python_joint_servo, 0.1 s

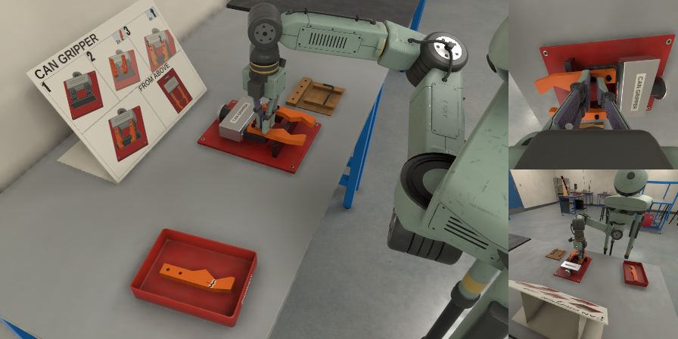R joints 72 106 -74 107 110 -100 -59, 660 -119 82, 0 1 -100, 99 13 0, 9. Torso joints 589. Base. Camera 185 507 712, 44 -55 -71, -79 -62 -2
arm.servo_j([1.255, 1.847, -1.297, 1.865, 1.924, -1.739, -1.024])
arm.gripper.move(0.009)
torso.move(0.589)
base.move(0.000, 0.000, 0.000)

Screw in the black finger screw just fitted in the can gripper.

arm.servo_j([1.287, 1.916, -1.339, 1.884, 1.975, -1.667, -0.515])
arm.gripper.move(0.007)
